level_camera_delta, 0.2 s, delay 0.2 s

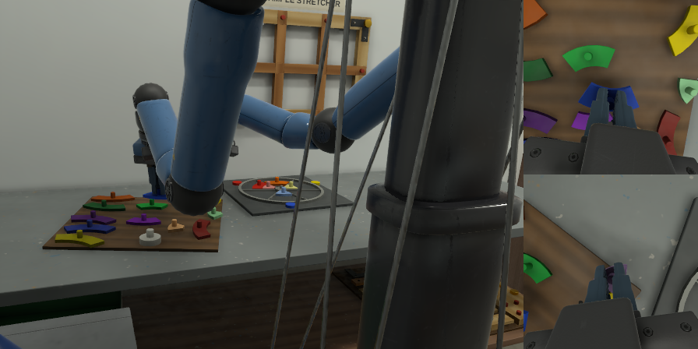R -154 328 1226, -30 92 25, 64 0 77, 10. L -236 331 1084, 3 98 20, 99 0 -14, 10. Base. Camera 409, 1 26 97, 100 -4 0

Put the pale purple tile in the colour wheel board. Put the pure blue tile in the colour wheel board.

R552501518500466500490 L579500524500494500490 B500500500
